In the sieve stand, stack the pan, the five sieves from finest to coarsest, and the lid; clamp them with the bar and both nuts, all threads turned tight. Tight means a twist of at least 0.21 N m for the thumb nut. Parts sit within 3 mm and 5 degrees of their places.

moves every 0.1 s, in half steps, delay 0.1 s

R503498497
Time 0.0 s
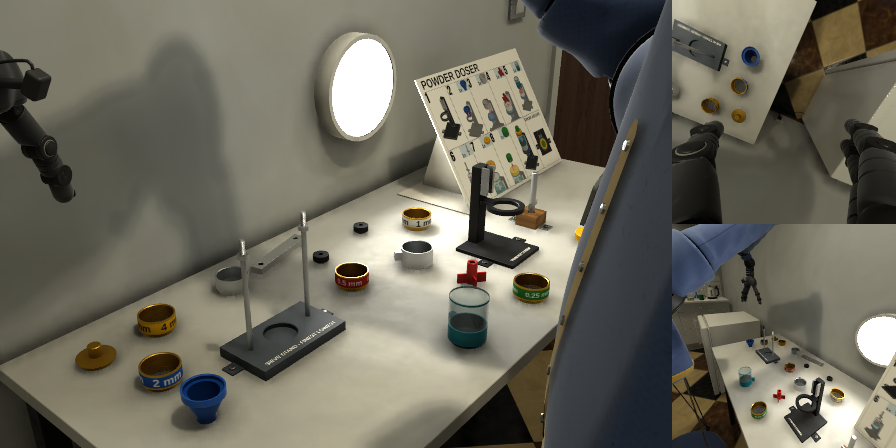C524 R409570420500600500465500406152t500408677i515590678m485590678e490462492

B498501496
R500498497 B493505485
B487511470
B480517456
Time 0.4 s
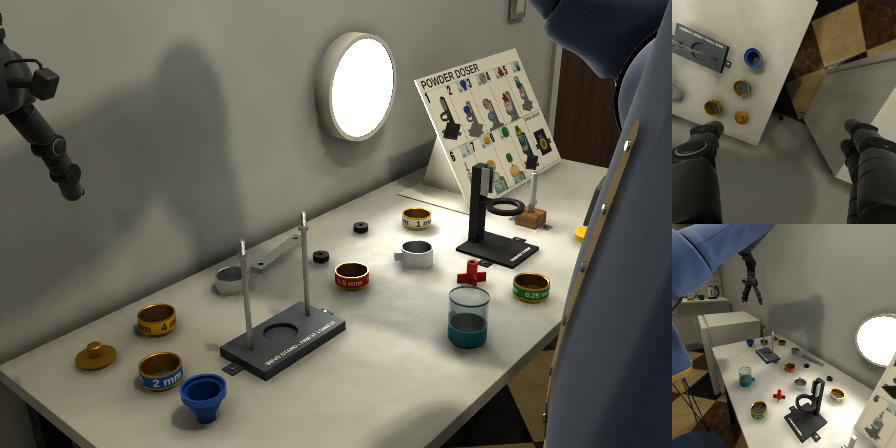C524 R413571426500600500461500408152t500408677i515590678m485590678e498462494

B475521444
B472524435
B469526429
B468527428
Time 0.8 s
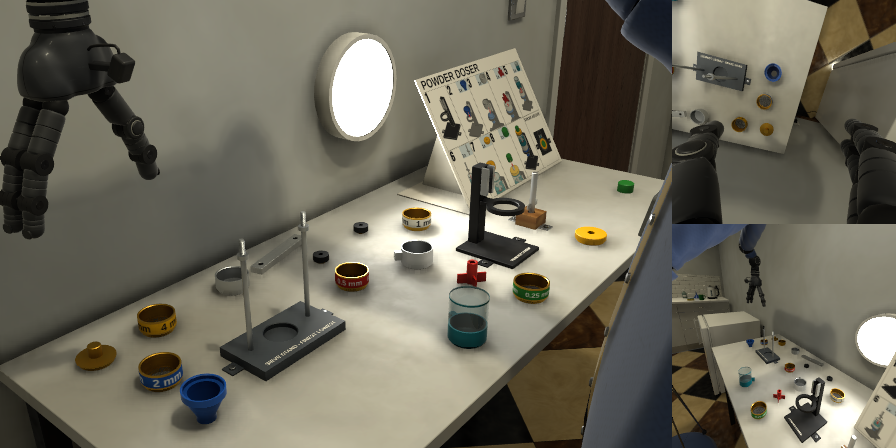C524 R432570444500600500444500417152t500408677i515590678m485590678e528462495

B469526430
B471525433
R500498497 B475521442
B479517453
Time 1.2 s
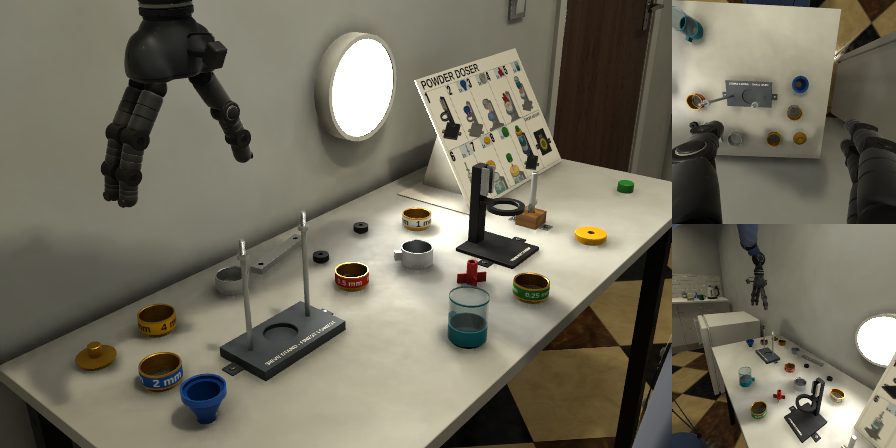C524 R455570459500600500429500430152t500408677i515590678m485590678e559462490

B485512467
B492507481
hold
hold
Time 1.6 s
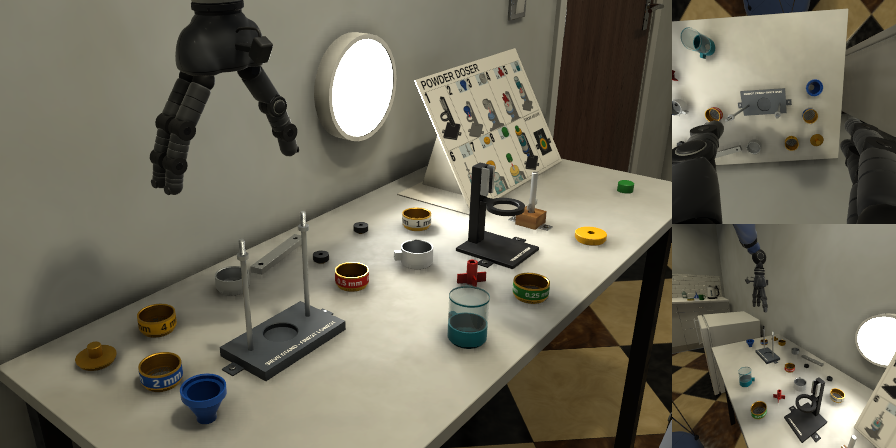C524 R463570463500600500424499434152t500408677i515590678m485590678e569463488

hold
hold
hold
hold
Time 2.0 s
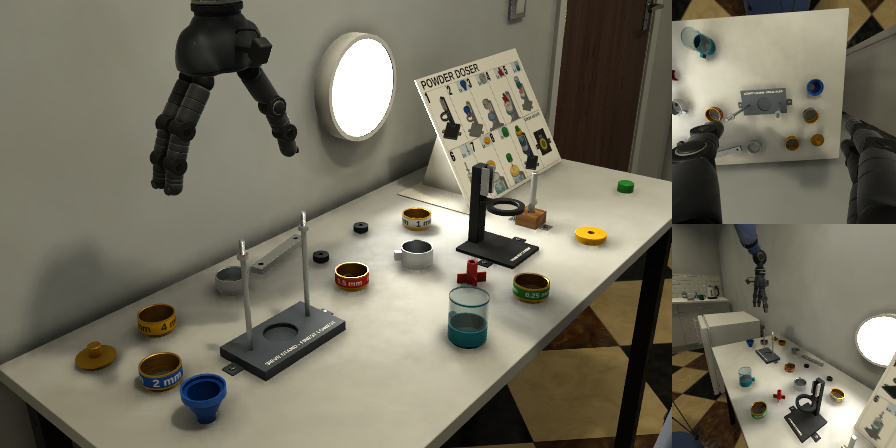C524 R463570463500600500425500434152t500408677i515590678m485590678e569462488

hold
hold
R499498501500502500500t500508500i500492500m500492500
R499498507500504500500t500512500i500488500m500488500
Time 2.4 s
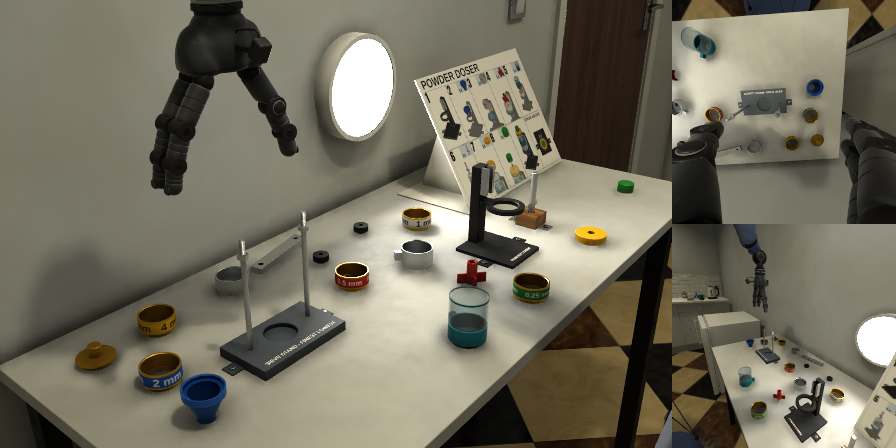C524 R463570463500600500424500435152t500410677i515588678m485588678e569462488

R496500516500508500500t500511500i500489500m500489500e499494493
R494502523500512500500t500509499i500490499m500490499e497484486
R493506533500516500500t500507500i500489500m500489500e497496494
R492512540501520501500t500506500i500489500m500489500
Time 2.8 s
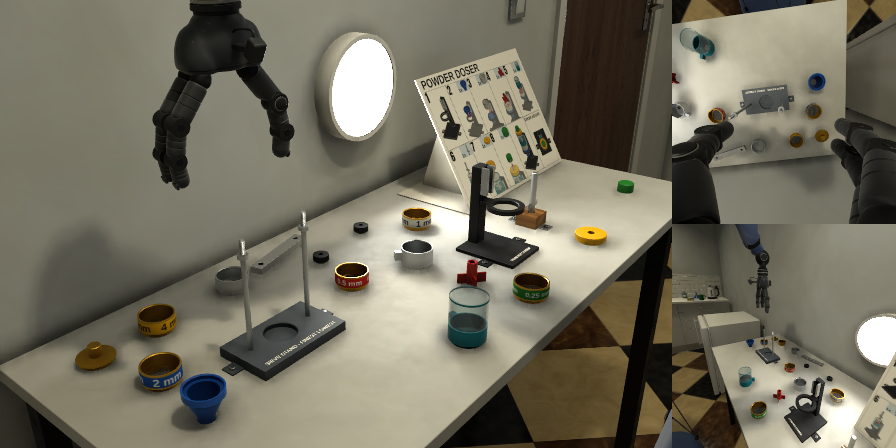C524 R462571469500600499419500441126t500424677i515573678m485573678e569460486

R490522547501522501500t500506500i500488500m500488500
R490526547500522500500t500507500i500489500m500489500
R489530542500520500500t500507500i500489500m500489500
R490534541503520500500t500508500i500489500m500489500
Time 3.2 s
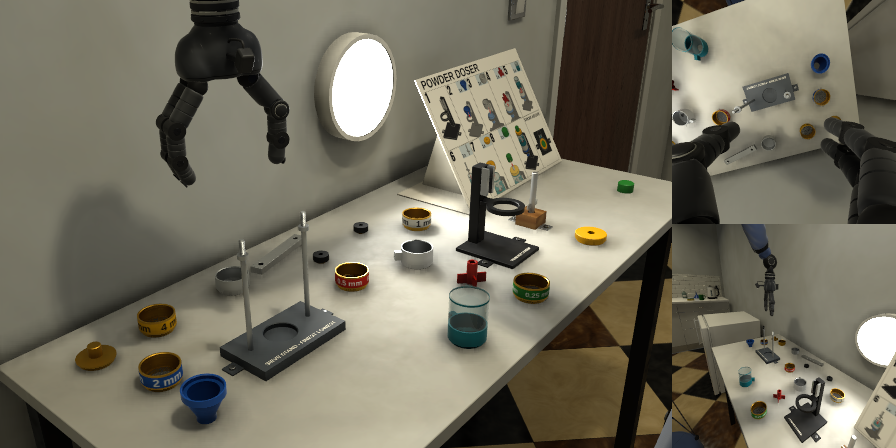C524 R459577479500600499411499455105t500432677i515559678m485559678e567466490

R492536540503520500500t500508500i500488500m500488500
R492538540500520500500t500509500i500489500m500489500
R492540540500520500500t500509500i500495500m500495500e486534514
R492540540503520500500t500510500i500496500m500496500
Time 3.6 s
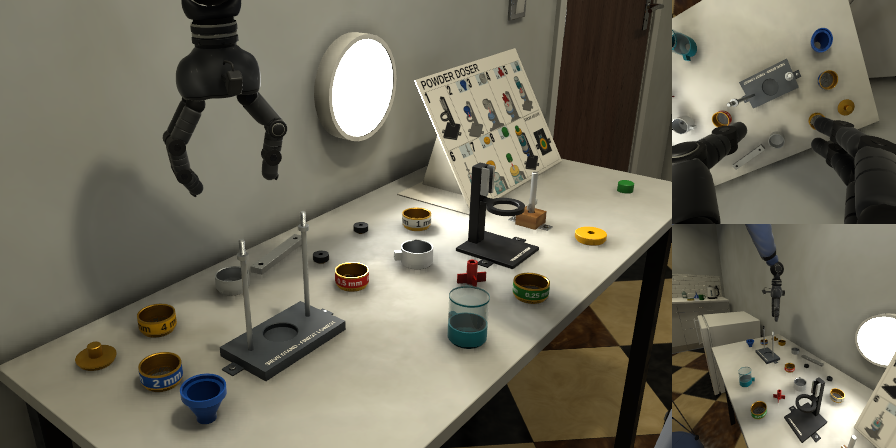C524 R457586489500600499405500469082t500442677i515547678m485547678e565473494

R492540540503518500500t500509500
R490540538501518501500t500504500i500499500m500499500
R492544537501518501500t500506499i500493499m500493499
R493544535501516501500t500503500i500499500m500499500
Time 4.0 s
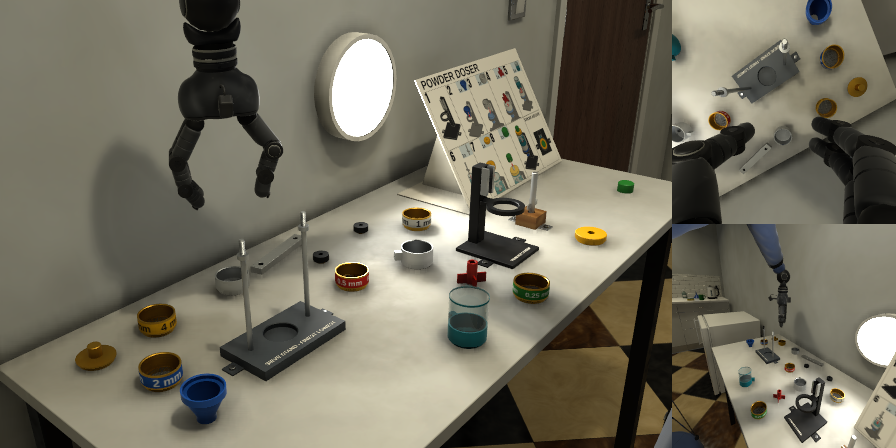C524 R455596498500600500401500483072t500450677i515545678m485545678e562481497

R493546533501516501500t500507499i500495499m500495499
R493546530500516500500t500502500i500502500m500502500e483540511
R493548530500516500500e482548513
R493546530501514501500e486554517
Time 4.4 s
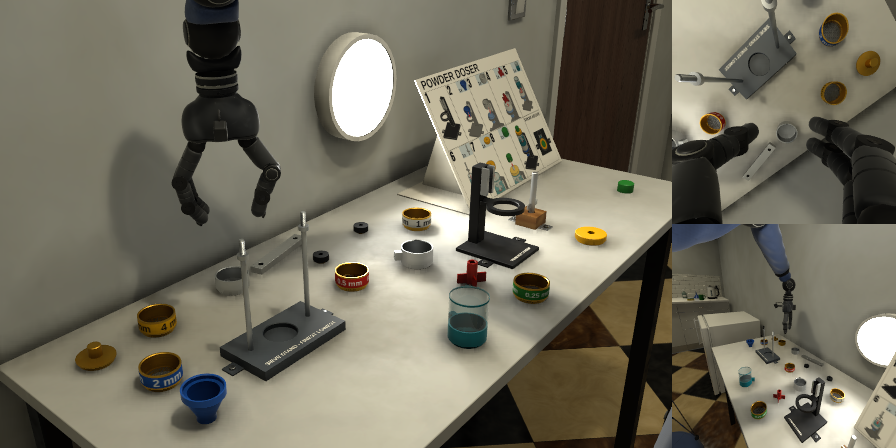C524 R454606505500600499400500495066t500455676i515543678m485543678e560489500

R495548531503514500500
R493546533503516500500
R493548533501516501500
R495548531500514500500
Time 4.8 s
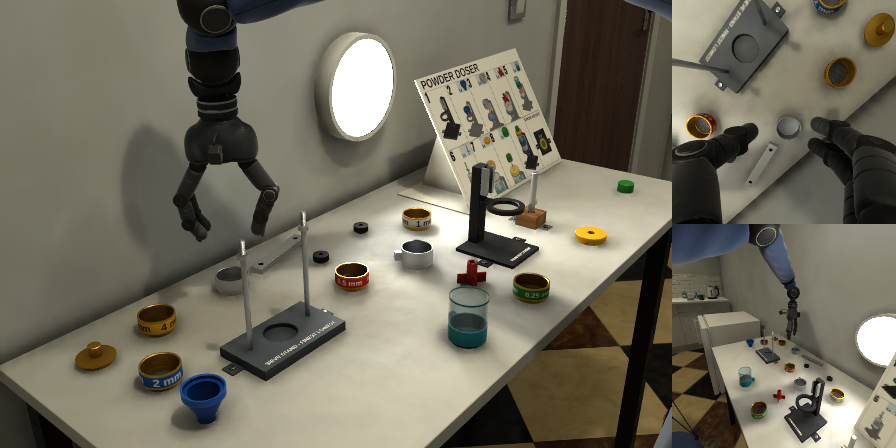C524 R452617513500600500400500506067t500454677i515544678m485544678e557499502

R495548528500514500500
R493546524501514501500
R494540520501510501500
R497536514501506501500e486530500
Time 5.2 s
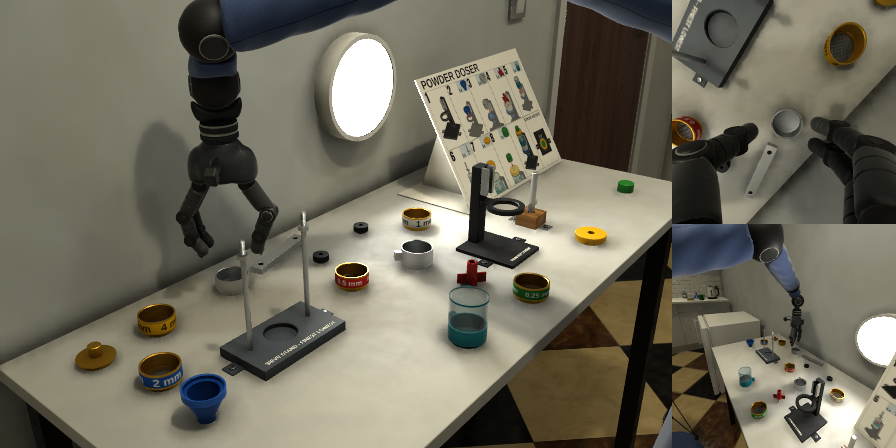C524 R451628519500600499401500516067t500454677i515544678m485544678e555508504

R499524507501504501500
R501512501
R500504500
hold
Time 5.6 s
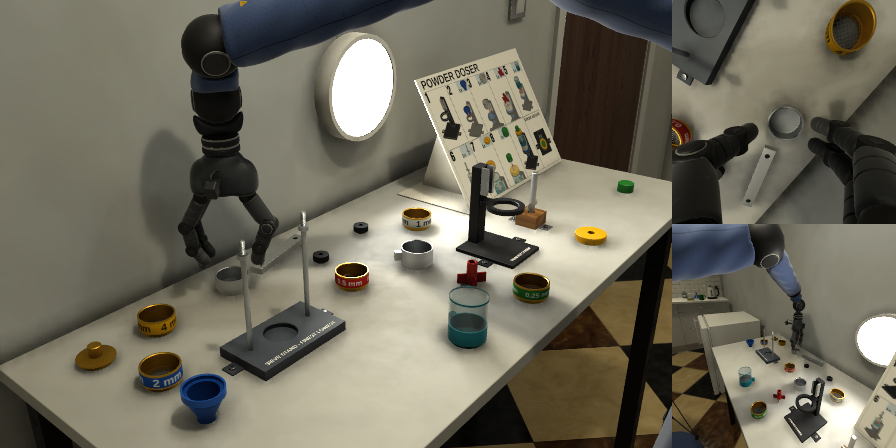C524 R450632521500600500402500518067t500454677i515544678m485544678e554510504

R500498497
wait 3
R501496496
R501494496
R501494496
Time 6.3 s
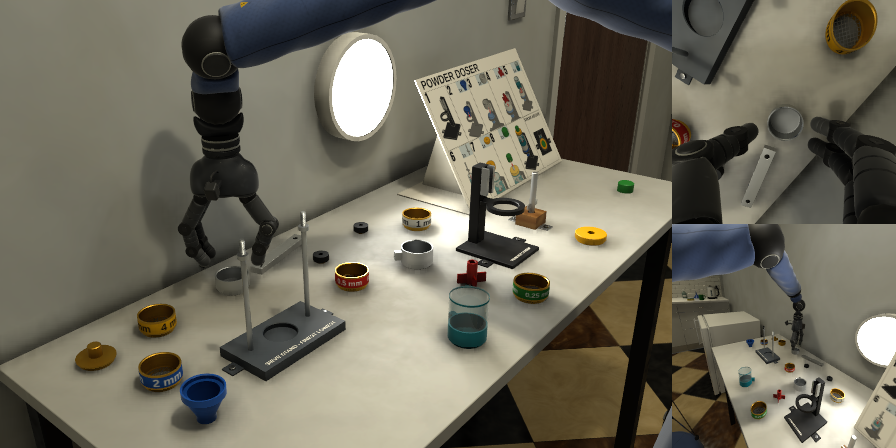C524 R451632521500600500402500518067t500454677i515544678m485544678e554510504

hold
hold
hold
R499512496
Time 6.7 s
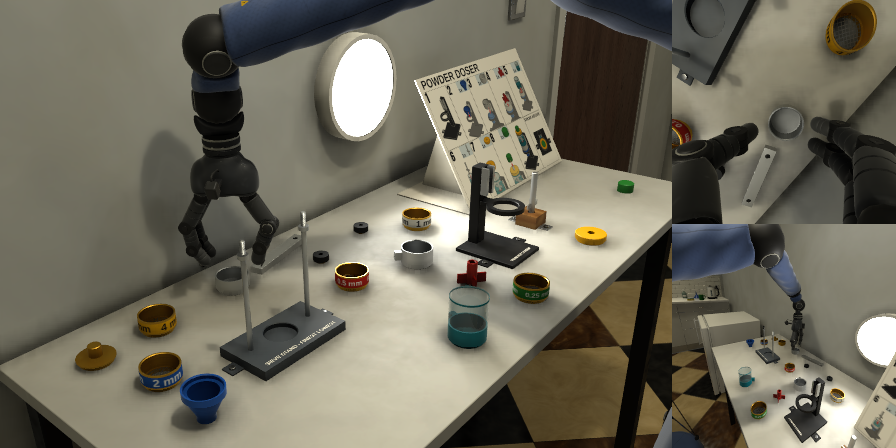C524 R451631520500600500402500518067t500454677i515544678m485544678e554510504

R499526496
R499536496
R500534497t500504500i500496500m500496500
R500526497t500511500i500489500m500489500
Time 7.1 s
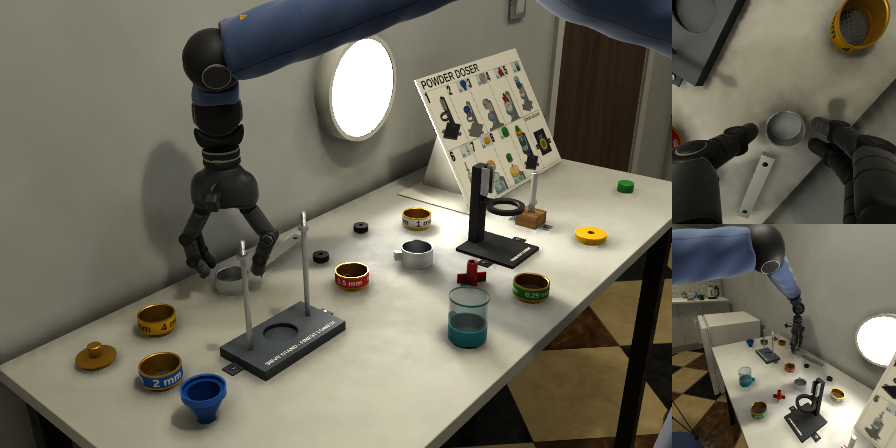C524 R450639520500600500402500518066t500455677i515543678m485543678e553515505

R501512499t500507499i500495500m500495500
Rt500502500
Rt500502500i500499500m500498500
R500498497t500514497i500489498m500489498
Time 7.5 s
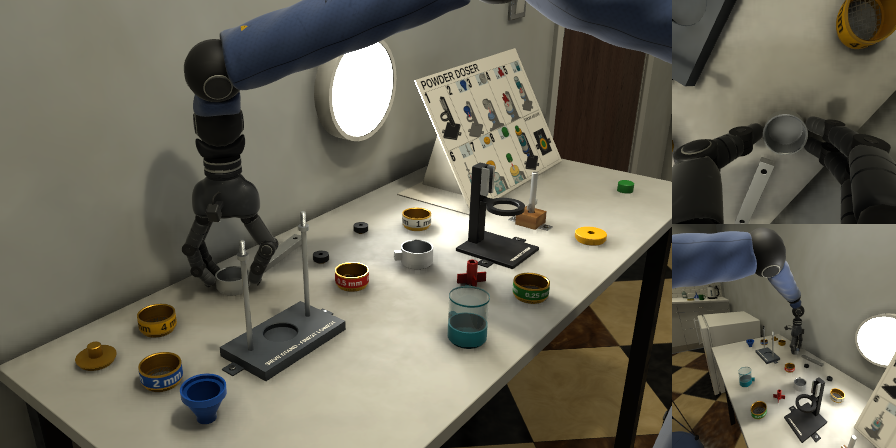C524 R450641520500600500402500518054t500461676i515538678m485538678e553516505

Rt500525493i500481496m500481496
Rt500529490i500477494m500477494
R500496497t500527491i500479494m500478494
R500488497
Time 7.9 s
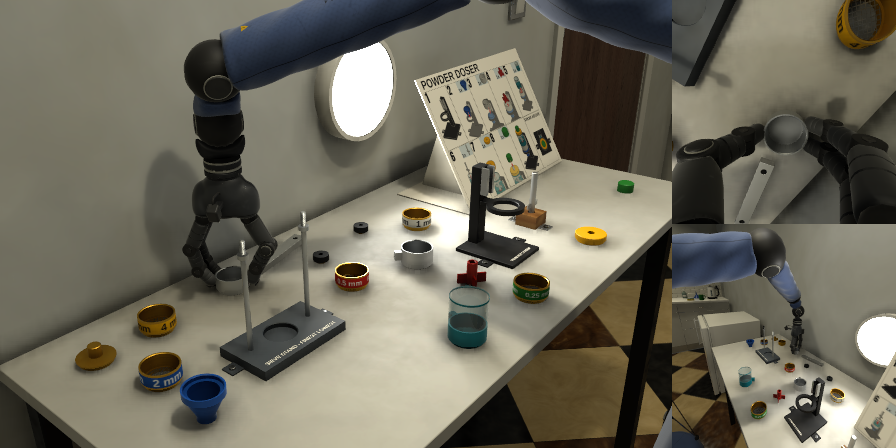C524 R450641520500600500402500518048t500465676i515535678m485536678e553516505

R500478497t500524493i500480495m500479495
R500466497i500481495m500480495
R500460497t500523493m500481495e494480492
R500464497t500522494i500482496
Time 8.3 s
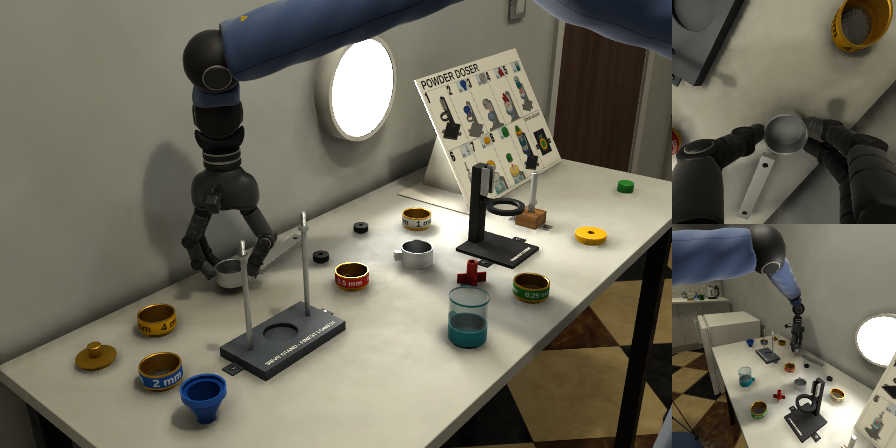C524 R450635520500600500402500518048t500465676i515535678m485536678e554512505

R500474497m500482496
R500486497i500483496
Rt500522494
R500496497
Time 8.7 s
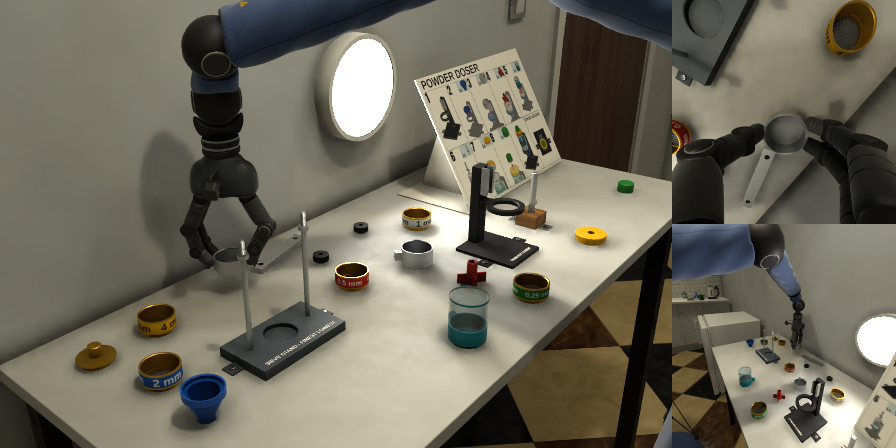C524 R450632520500600500402500518048t500465676i515535678m485536678e554510504

hold
R501494496t500520494i500484496m500483496
R504480490501502499500
R508460483
R517436466500502500500
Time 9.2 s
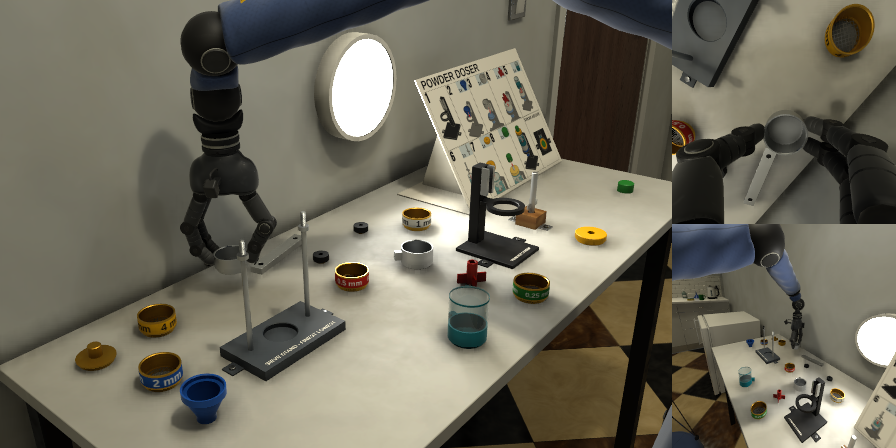C524 R451628519500600500402500519049t500465676i515535678m485536678e555507504

R527418450e528450503
R529408442500502500500e530442498
R531406438499504499500e531444497
R532410436499504499500e530444493
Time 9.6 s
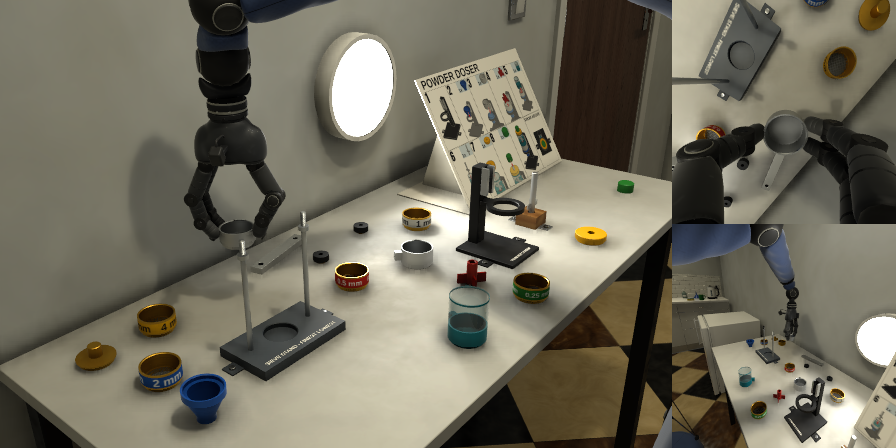C524 R458610507499600501402499520049t500465676i515535678m485536678e564495505

R534412435e528424480
R535416430500502497500e527424476
R536418426500504497500e527442484
R539432421499504499500e530454490
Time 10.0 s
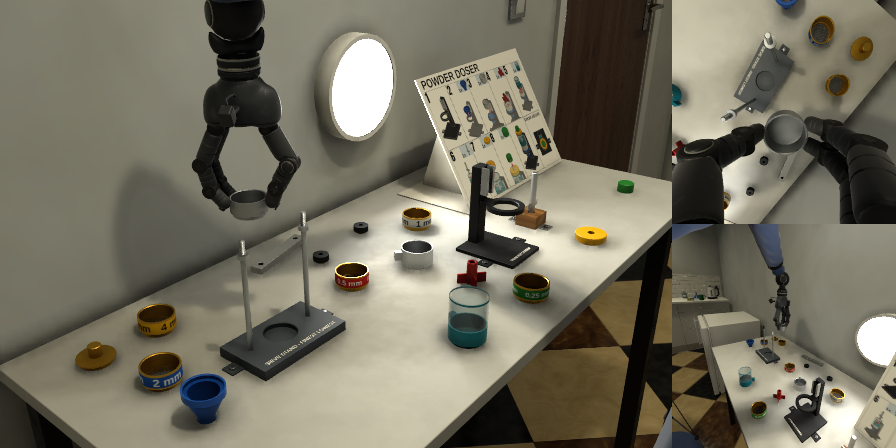C524 R465592493500600501403499523049t500465676i515535678m485536678e572479502

R542448421499504499500e528442480
R535468433499504499500e520454480
R524484450e511480491
R513496473
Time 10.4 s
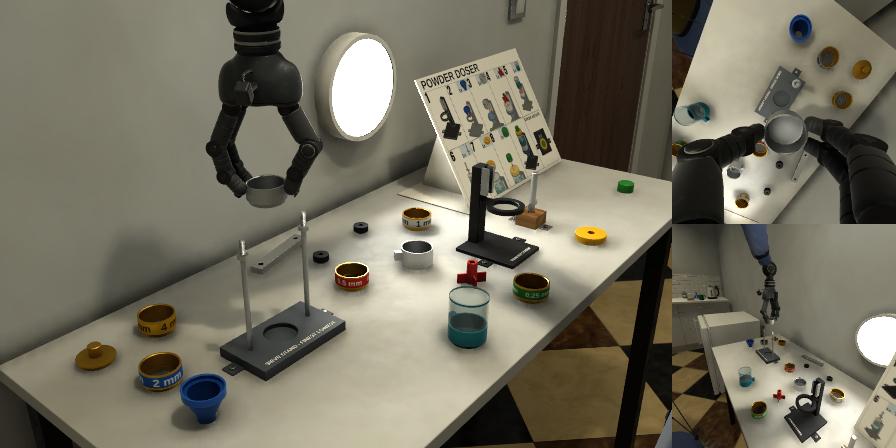C524 R473585480500600501403500525049t500465676i515535678m485536678e577469499

hold
hold
hold
hold
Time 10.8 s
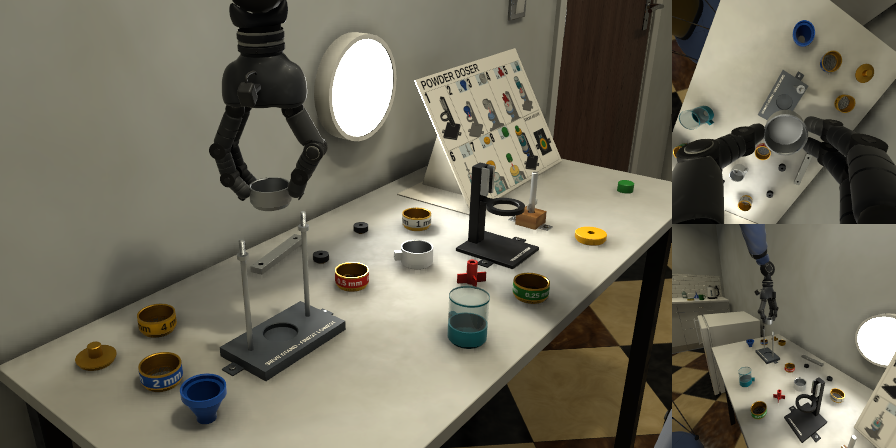C524 R473585479500600500403500525049t500465676i515535678m485536678e577469499

hold
R500516494
R500540494500502500500
R500572494e483544520
R500596494e479556524
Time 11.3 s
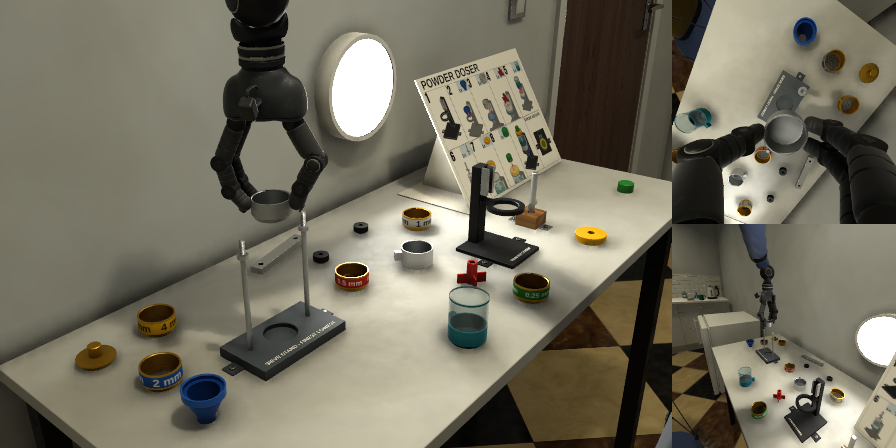C524 R473594478500600500403500526049t500465676i515535678m485536678e575474501

R501610496e476568527
R500610497499500501500e476572527
R500608497e476572524
R500602497e476566519
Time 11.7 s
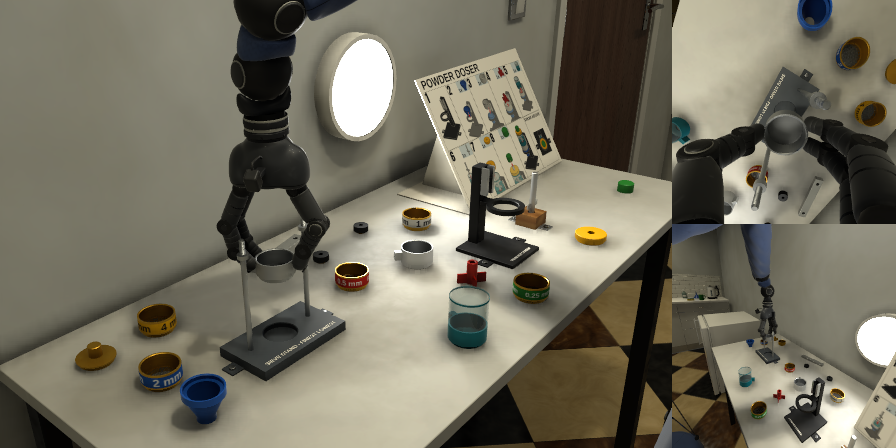C524 R473618478500600499403501526049t500465676i515535678m485536678e570489506

R503580497
R501552496
R500522497
hold
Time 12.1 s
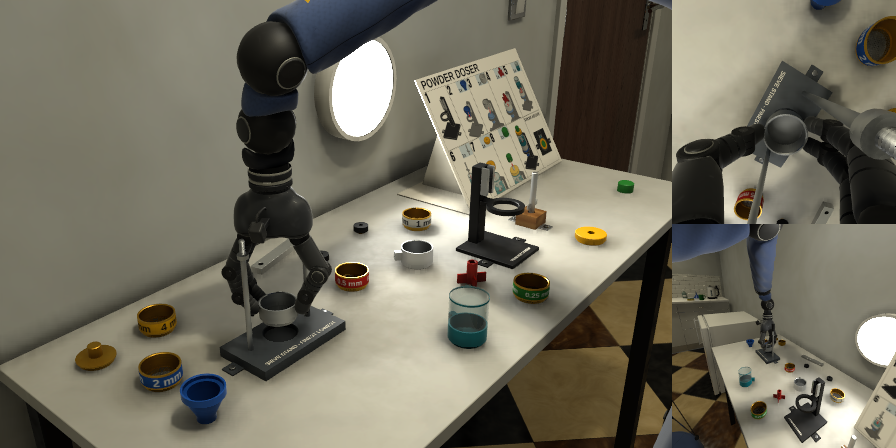C524 R474631478500600499403500526049t500465676i515535678m485536678e567497508

R500498497
hold
hold
hold
R500508500
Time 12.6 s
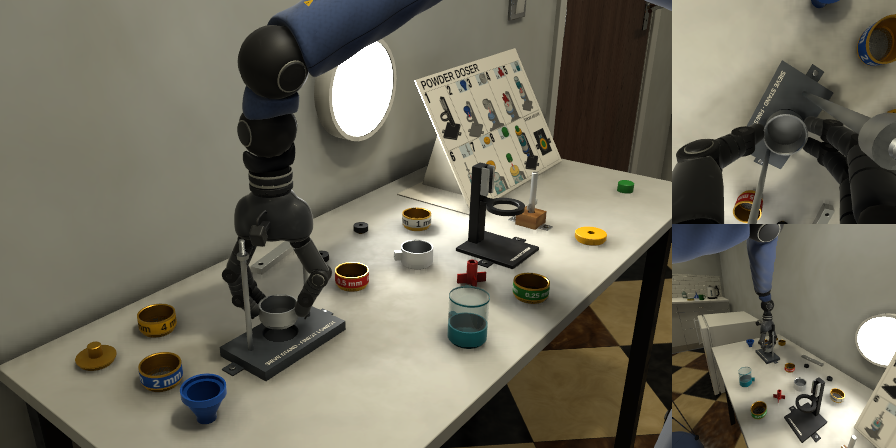C524 R473632478500600499403500526049t500465676i515535678m485536678e567497508

R500518503
R501524501
R500522500
R500516497
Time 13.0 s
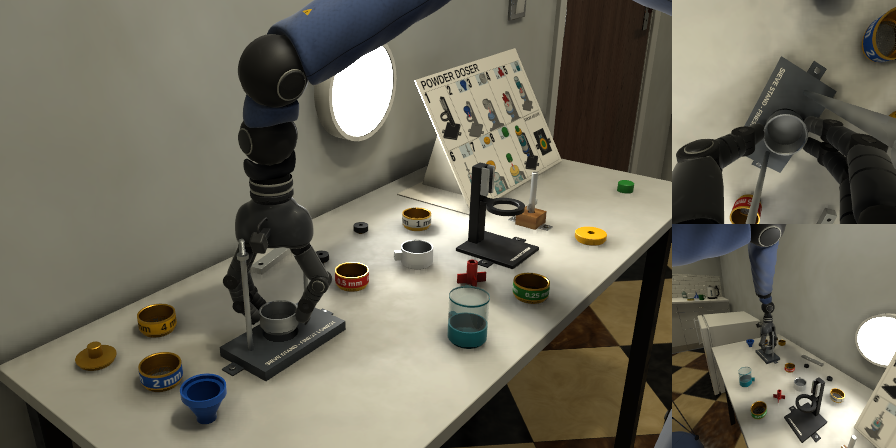C524 R474636479500600499403500526049t500465676i515535678m485536678e566501509

R500510497e491508497
R500508497
R500504497
hold
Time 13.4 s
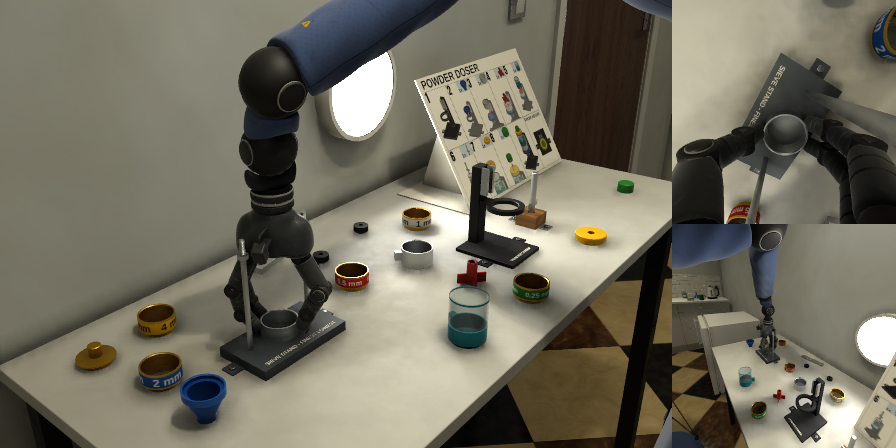C524 R473639479500600499403500526049t500465676i515535678m485536678e565501509

R500502497
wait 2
Rt500510498i500492499m500491499
Rt500501500i500499500m500499500
Rt500499500i500501500m500501500
Rt500498500i500503500m500503500
Rt500497500i500504500m500504500
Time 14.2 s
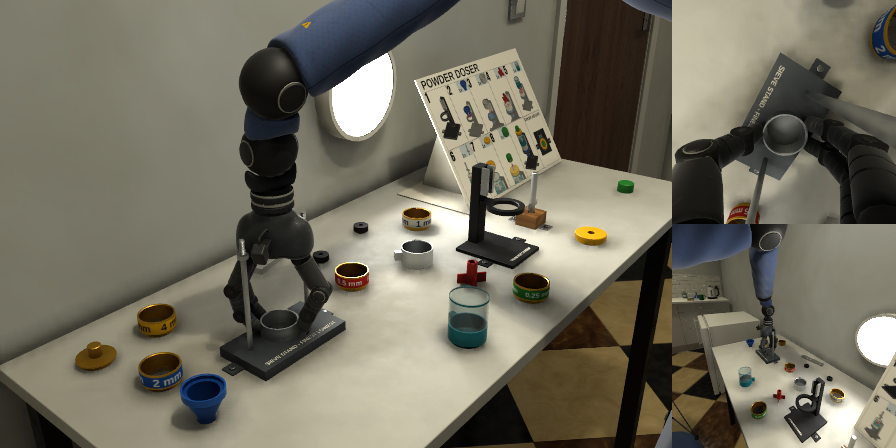C524 R473639479500600499403500526053t500462676i515537678m485538678e565502509

Rt500497500
hold
Rt500498500
R500486497t500495500i500505500m500504500
R500470497t500495500
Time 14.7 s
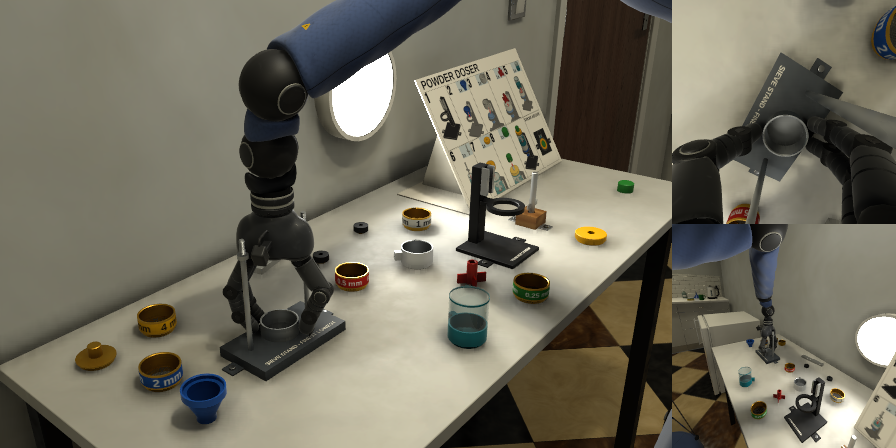C524 R474639479500600499403500526059t500459676i515540678m485540678e565501509

R500444497
R500416497m500502500e515452490
R500396497e518436484
R500390497e520438483
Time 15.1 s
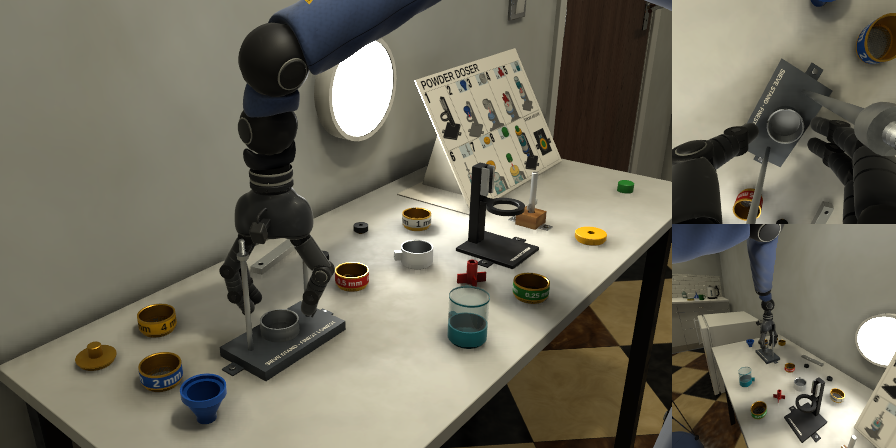C524 R474625479500600500403500526067t500455676i515544678m485544678e569491507

R504390499e524442484
R514396503501498499500e532444487
R534406508501494499500e544448493
R557416514499492499500e566452504
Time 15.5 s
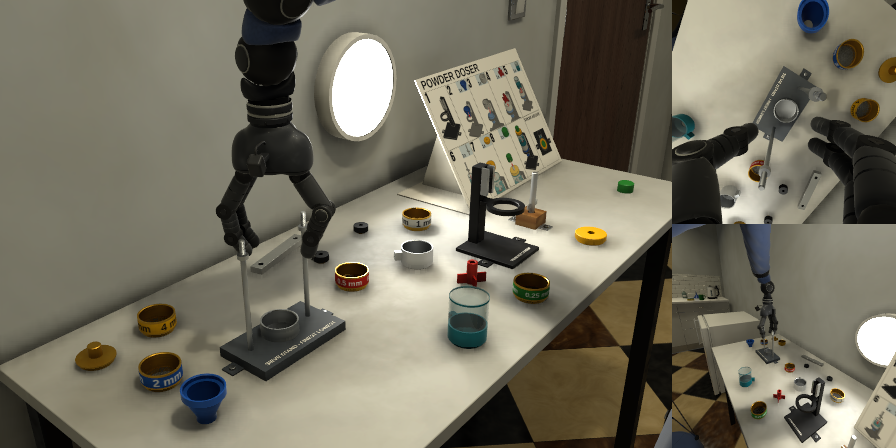C524 R476603480499600500403499525067t500455676i515544678m485544678e578477504

R578432521499490499500e584460512
R589452523501488499500e588472516
R595478523501486499500e588486522
R596506525500486497500e586502529
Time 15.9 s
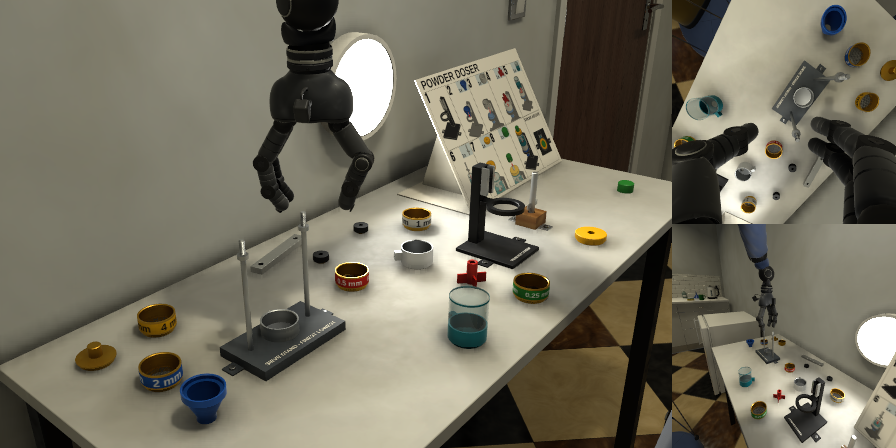C524 R493590485499600501401499516067t500455676i515544678m485544678e598470508

R598524526499486499500e585514531
R599534525499486499500e586520529
R599534525501486499500e585522528
R598534523501486499500e585524525
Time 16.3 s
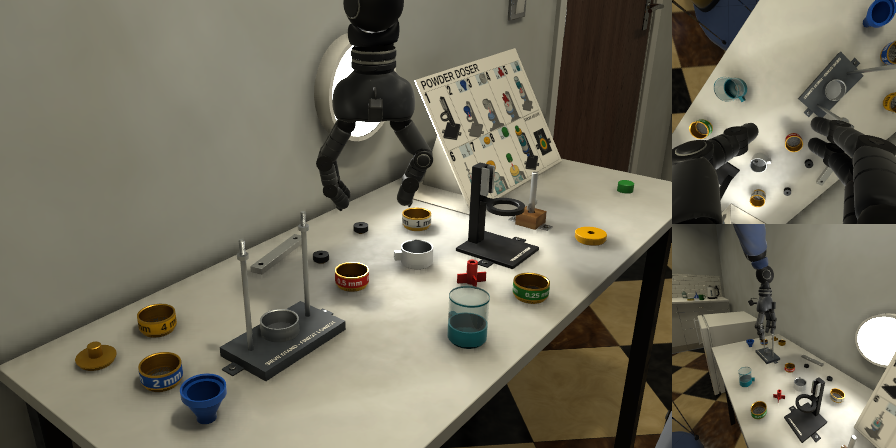C524 R514596491499600500400499506067t500455676i515544678m485544678e617473514

R598534523500488497500e588526522
R599536525500488497500e592530521
R596536525501486499500e592532518
R596540525501486499500e591534516
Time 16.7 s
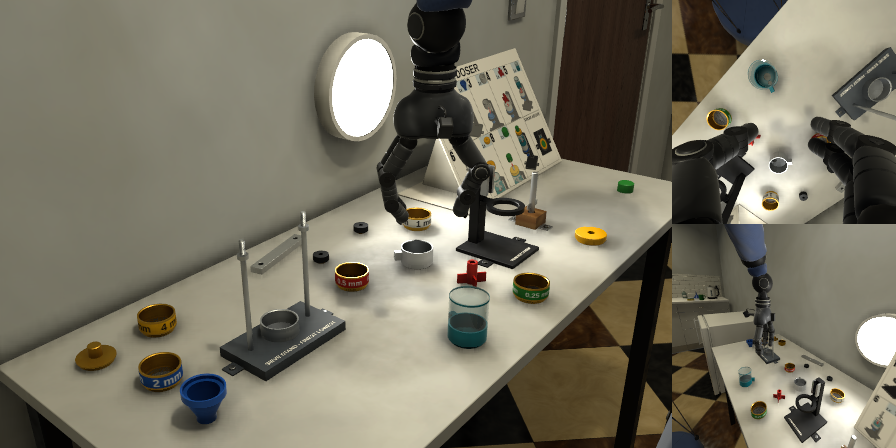C524 R536604497500600500400500496067t500455676i515544678m485544678e637479518

R595542523499488499500e592538512
R593542522499488499500e591542508
R593546522501486499500e592546506
R591548522501486499500e589548504
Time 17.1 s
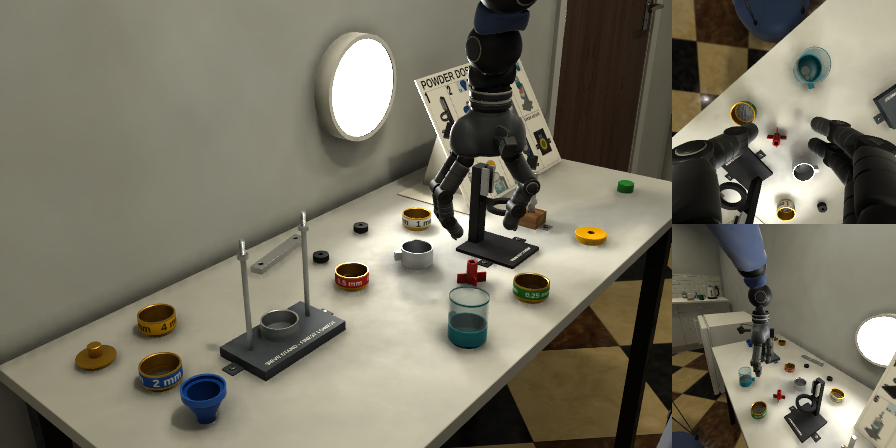C524 R556614503499600500401499486067t500455676i515544678m485544678e658487520

R584556521501488499500e578552504
R568570517501492499500e559558508
R548570511501494499500e540558511
R524556504e523562514
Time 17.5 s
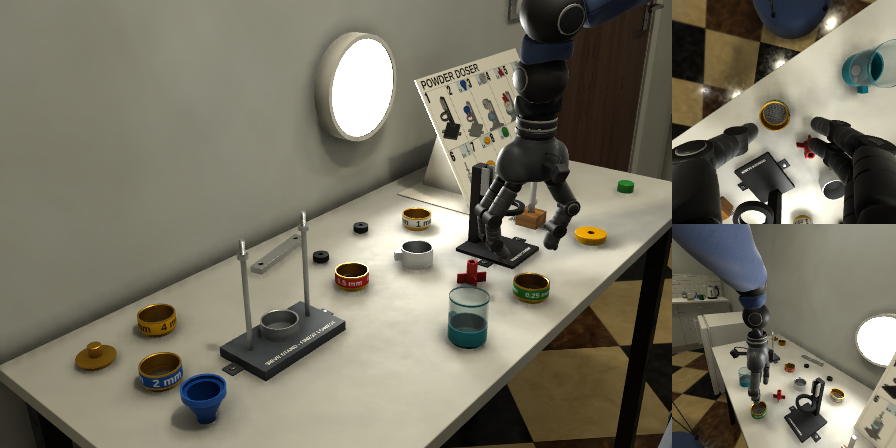C524 R573628507500600500402500478067t500455676i515544678m485544678e671499522

R510532499e514550511
R503512497e509526506
Re504508501
hold
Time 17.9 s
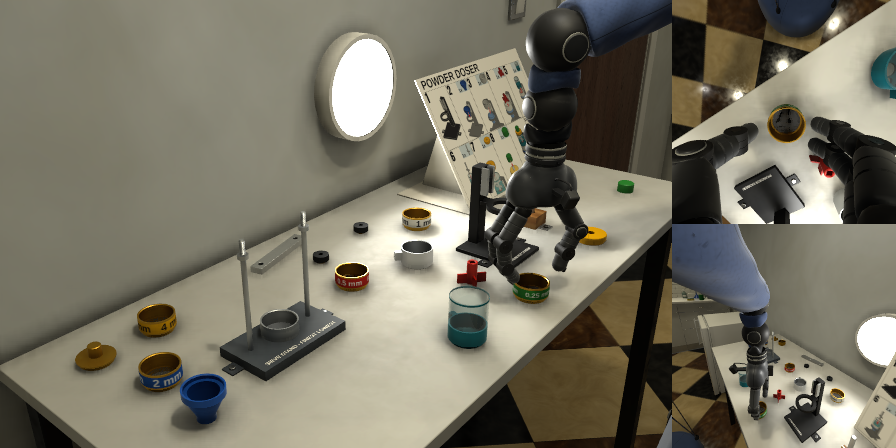C524 R575635508500600500403500477067t500455676i515544678m485544678e672505523

hold
R500506494e503516503
R497514492e504528507
R499520493e503538508
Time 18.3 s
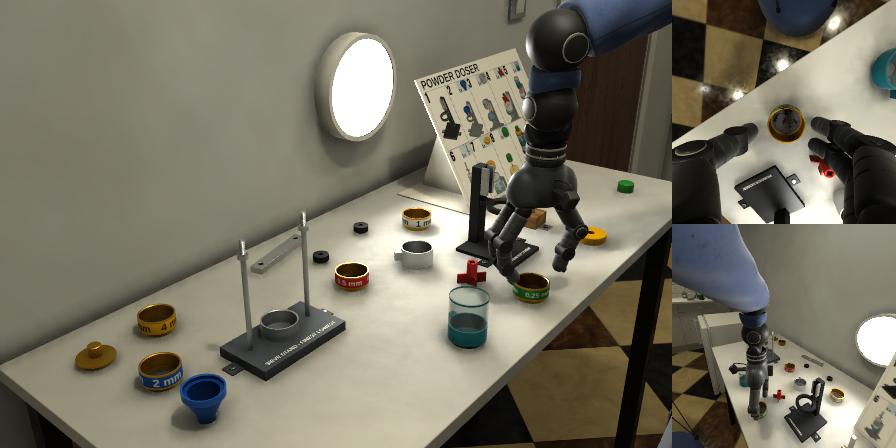C524 R575636508500600500403500477067t500455676i515544678m485544678e672507524

R499522496t500504500i500496500m500496500e506536508
R500518497t500511500i500489500m500489500e503526506
R500510497t500507499i500495499m500495499
Rt500502500i500498500m500498500
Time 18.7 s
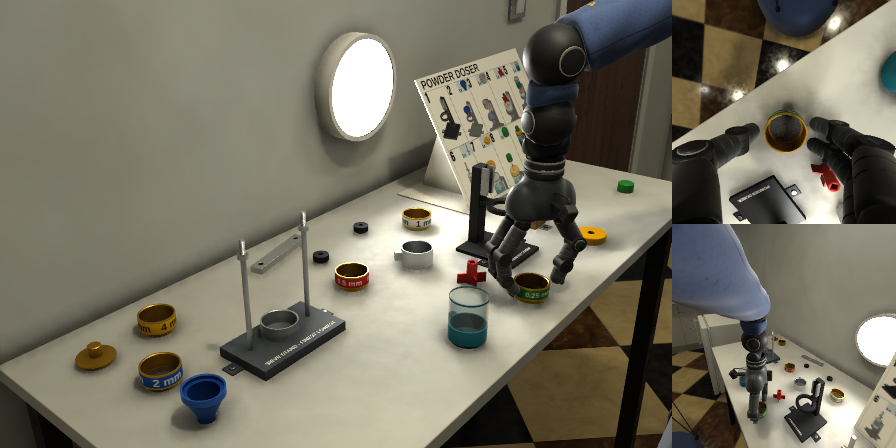C524 R575640507500600500403500477055t500461676i515538678m485539678e671512525

R500500497t500501500i500499500m500499500
Rt500513498i500490499m500490499
Rt500524493i500481496m500481496
Rt500529490i500478494m500477494
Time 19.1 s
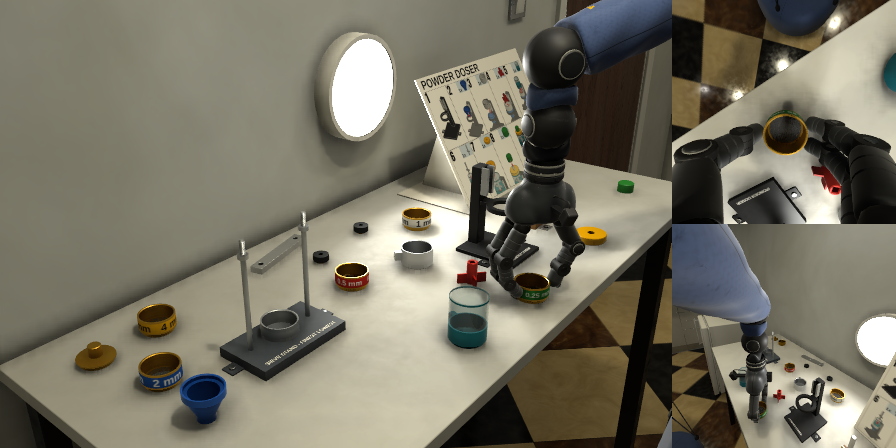C524 R575641507500600500403500477049t500464676i515536678m485536678e671512526

R499494499t500526491m500479494
R500488497t500525492i500479495m500478495
R500478497t500524493i500480495m500479495
R500468497t500523493i500481495m500480495
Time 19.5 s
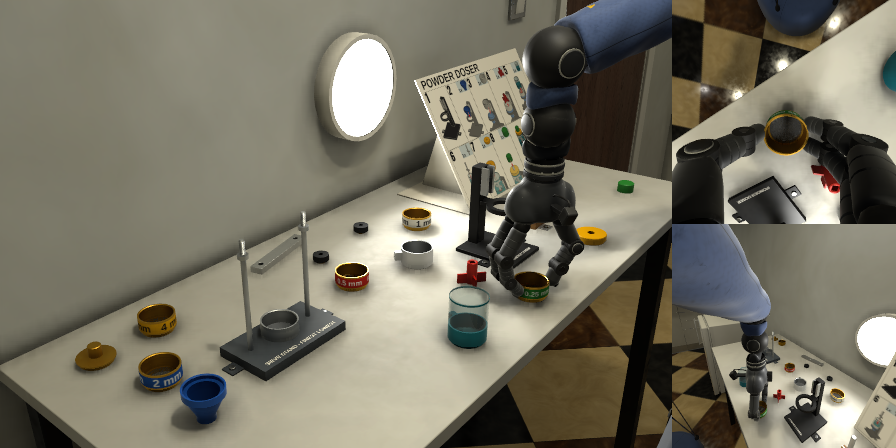C524 R575640507500600500403500477048t500465676i515535678m485536678e672511525

R500460497t500522494i500482496
R499464496i500483496m500481496
R497472497t500521494m500482496
Ri500484496
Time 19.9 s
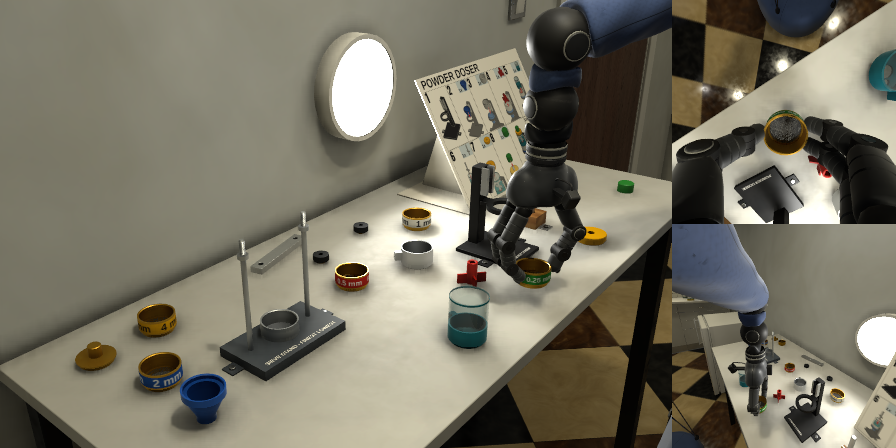C524 R575633507500600500403500477048t500465676i515535678m485536678e674509524

R500494497t500520494m500483496
Ri500485496
Rt500519495i500485497m500484496
R500494497
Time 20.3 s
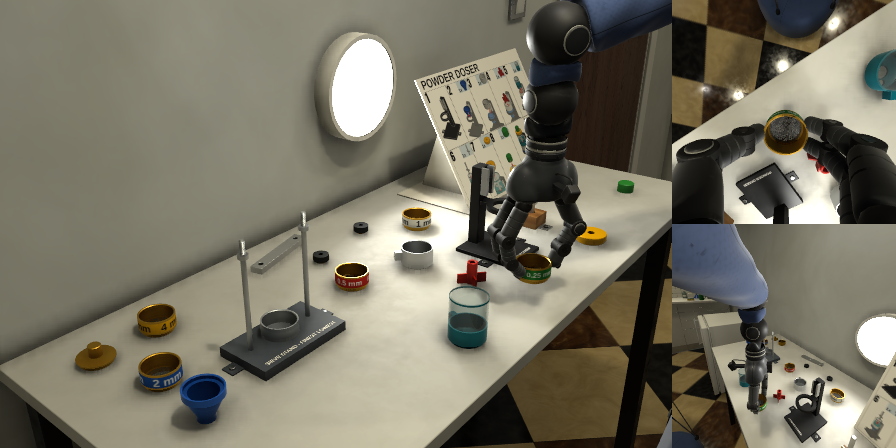C524 R575632507500600500403500477048t500465676i515535678m485536678e674509524

R493480496
R483464494500502500500e490480496
R462444488500504500500e469462497
R440430481500508500500e448454499
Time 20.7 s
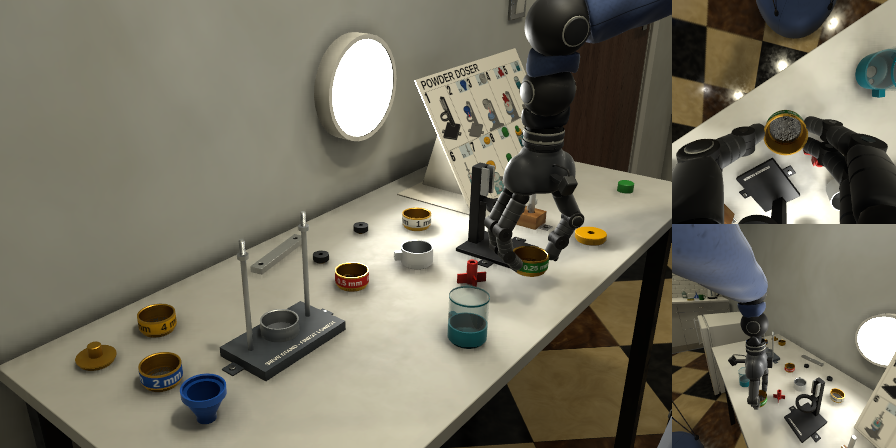C524 R571625506500600500402500479048t500465676i515535678m485536678e670504523

R422430476500510500500e431454502
R412440475500512500500e417458502
R408448474500512500500t500518496i500486497m500485497e414462502
R406450472500512500500e411464499
